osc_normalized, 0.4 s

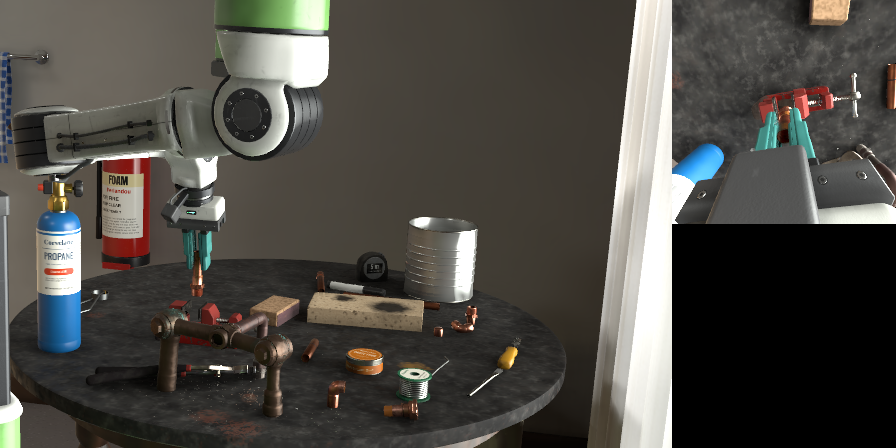R 502 498 901, 16 16 -97, 71 -71 0, 15. Camera -317 -1043 1349, 58 79 -21, 81 -58 5

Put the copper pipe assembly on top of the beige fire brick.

[0.499, -0.027, 0.062, 0.000, 0.000, 0.000, 1.00]
